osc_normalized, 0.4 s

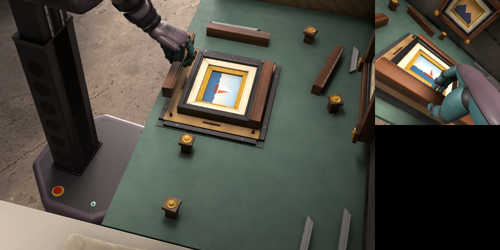R 371 -24 109, 10 1 -99, 99 12 10, 25, tips 15 26 124, 24 66 125, 6 66 125, -10 43 56, -22 41 51. Base. Camera 789 -995 1043, -25 61 -75, 93 38 0

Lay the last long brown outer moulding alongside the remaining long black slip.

[0.014, 0.002, -0.005, -0.001, 0.006, 0.000, 0.79, 0.000, 0.000, 0.000, 0.000, 0.000, 0.000, 0.000, 0.000, 0.000, 0.000, 0.000, 0.000, 0.000, 0.000, 0.000, 0.017, 0.001, 0.000]
